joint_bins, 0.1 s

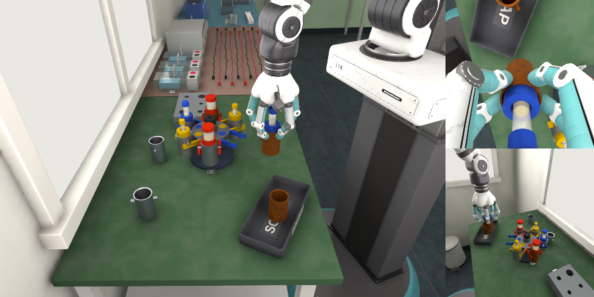R joints -3 10 140 0 30 83, 394 20 189, 0 0 -100, 18 -98 0, 38, tips 0 -26 145, 26 -8 146, 17 23 146, -16 21 146, -25 -8 146. Torso joints 765. Base. Camera 730 601 615, -27 -76 -59, -94 35 -3

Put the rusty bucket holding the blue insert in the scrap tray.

118 132 130 126 122 150 38 128 128 128 128 128 128 128 128 128 128 128 128 128 128 128 128 128 128 128
